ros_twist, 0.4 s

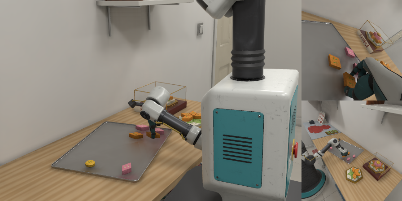R 485 -476 35, 0 0 -100, 54 -84 0, 17, tips 15 23 124, 15 67 126, 7 44 66, -10 41 59, -22 40 54. Base. Camera -116 653 610, 45 -84 -32, -88 -47 -2

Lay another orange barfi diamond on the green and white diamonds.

twist: {linear: {x: -0.035, y: -0.077, z: 0.053}, angular: {x: 0.00, y: 0.00, z: -0.39}}
gripper: {position: 0.002}
thumb: {thumb_x: 0.000, thumb_y: 0.000, thumb_z: 0.000}
index: {index_x: 0.000, index_y: 0.000, index_z: 0.000}
middle: {middle_x: 0.000, middle_y: 0.000, middle_z: 0.000}
ring: {ring_x: 0.000, ring_y: 0.000, ring_z: 0.000}
little: {little_x: 0.000, little_y: 0.000, little_z: 0.000}
cmd_vel: {linear: {x: 0.000, y: 0.000}, angular: {z: 0.000}}
